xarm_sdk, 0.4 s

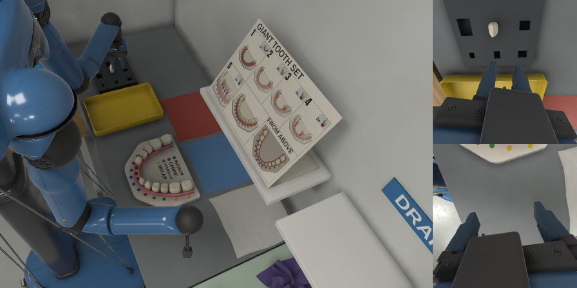R 340 -263 139, 2 36 -93, 100 -5 0, 94. L 333 548 108, 0 0 -100, 99 -16 0, 30. Base. Camera 163 -695 1252, 30 50 -81, 92 -38 10
right.set_servo_cartesian([339.6, -263.5, 138.5, 180.0, -21.0, 86.9])
right.set_gripper_position(850)
left.set_servo_cartesian([333.0, 547.8, 108.2, -180.0, 0.3, 80.7])
left.set_gripper_position(268)
base.move(0.0, 0.0, 0.0)

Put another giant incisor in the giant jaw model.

right.set_servo_cartesian([339.5, -263.7, 138.7, 180.0, -21.1, 86.9])
left.set_servo_cartesian([310.9, 597.1, 99.4, -180.0, -0.3, 93.1])
base.move(0.0, 0.1, 0.0)
